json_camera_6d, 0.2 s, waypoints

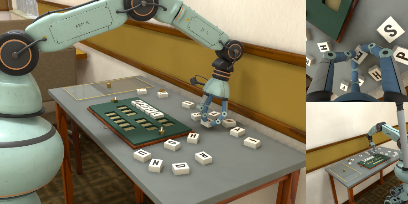R 189 63 1202, -27 95 18, 81 12 58, 25, tips 0 -11 139, 25 6 145, -25 5 145. Base. Camera 498, 0 -94 -34
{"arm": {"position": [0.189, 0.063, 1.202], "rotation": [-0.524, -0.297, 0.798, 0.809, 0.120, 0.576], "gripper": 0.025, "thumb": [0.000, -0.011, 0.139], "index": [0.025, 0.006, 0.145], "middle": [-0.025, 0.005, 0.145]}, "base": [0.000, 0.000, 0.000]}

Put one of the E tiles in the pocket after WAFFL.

{"arm": {"position": [0.119, 0.041, 1.205], "rotation": [-0.955, -0.143, 0.261, 0.273, -0.075, 0.959], "gripper": 0.010, "thumb": [0.000, 0.003, 0.130], "index": [-0.015, -0.009, 0.116], "middle": [0.015, -0.009, 0.116]}, "base": [0.000, 0.000, 0.000]}
